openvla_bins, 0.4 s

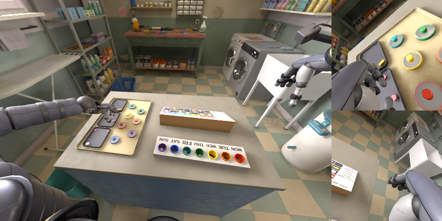R 385 -59 388, 0 74 67, 34 -63 70, 96, tips 15 -12 123, 21 106 124, 4 106 125, -13 107 122, -28 104 102. L -321 48 733, 0 74 68, -10 67 -73, 10, tips 18 -29 106, 18 -65 107, 6 -43 74, -10 -40 66, -21 -39 59. Base. Head 20 42. Camera 556, 0 -74 -67

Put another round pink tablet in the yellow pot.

128 128 128 128 128 128 255 128 128 128 128 128 128 128 128 128 128 128 128 128 128 128 128 146 139 126 141 140 27 128 128 128 128 128 128 128 128 128 128 128 128 128 128 128 128 128 128 128 128
